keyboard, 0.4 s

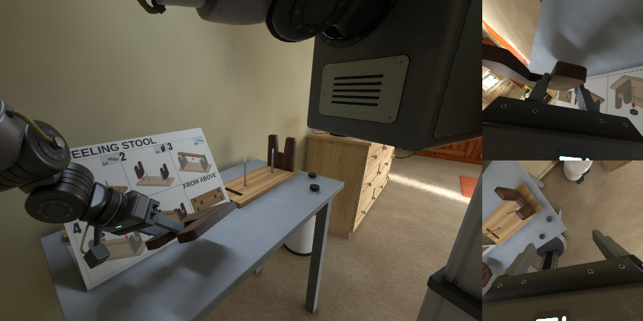R 396 -9 982, 0 100 0, 90 0 43, 110. L -160 294 399, 57 68 46, -82 46 34, 49. Base. Camera 393, 0 32 95, 100 0 0

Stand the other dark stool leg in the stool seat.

L> d45 r42 w63 k19 q18 l12 x10
